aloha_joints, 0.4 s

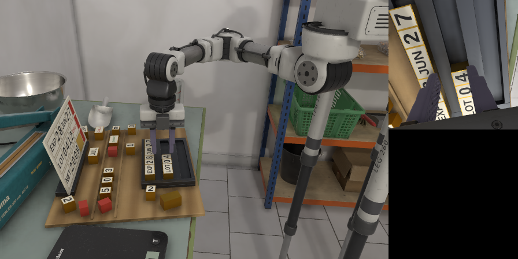R joints 68 87 -88 125 89 -92 -32, 634 -31 68, 0 2 -100, -100 1 0, 35. Torso joints 654. Base. Camera 669 707 521, -14 -87 -47, -99 14 3
[1.179, 1.523, -1.541, 2.179, 1.559, -1.603, -0.562, 0.32, 0.654, 0.000, 0.000, 0.000]

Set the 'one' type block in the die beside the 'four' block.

[1.151, 1.525, -1.529, 1.920, 1.551, -1.613, -0.802, 0.32, 0.655, 0.000, 0.000, 0.000]
